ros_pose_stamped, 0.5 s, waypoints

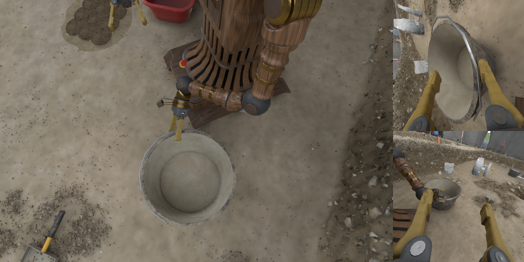R 401 -81 551, 21 95 -24, 97 -23 -5, 100. L 381 266 264, 50 63 -59, 8 -71 -70, 80. Camera 411 577 1240, -12 -28 -95, -93 38 0
right_pose: {position: {x: 0.4010, y: -0.0810, z: 0.5507}, orientation: {x: -0.624, y: -0.478, z: -0.472, w: 0.399}}
right_gripper: {position: 0.1000}
left_pose: {position: {x: 0.3806, y: 0.2656, z: 0.2637}, orientation: {x: -0.891, y: 0.062, z: -0.253, w: 0.373}}
left_gripper: {position: 0.0800}

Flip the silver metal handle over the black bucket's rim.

right_pose: {position: {x: 0.4009, y: -0.0810, z: 0.5507}, orientation: {x: -0.624, y: -0.478, z: -0.472, w: 0.398}}
left_pose: {position: {x: 0.3493, y: 0.2961, z: 0.3182}, orientation: {x: -0.890, y: -0.069, z: -0.350, w: 0.285}}
left_gripper: {position: 0.0750}
